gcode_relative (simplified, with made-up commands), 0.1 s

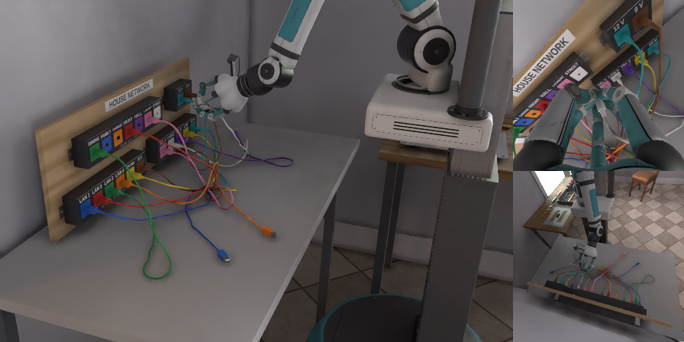R 616 155 212, 86 -12 -49, -49 6 -87, 8, tips 0 -11 143, 10 -3 146, 8 9 144, -9 10 145, -11 -3 146. Base. Camera -5 1532 707, 29 -86 -41, -94 -33 3

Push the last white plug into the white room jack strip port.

G91 G1 X17.7 Y7.0 Z-6.4 A-0.1 B-0.6 C1.7 S10.5
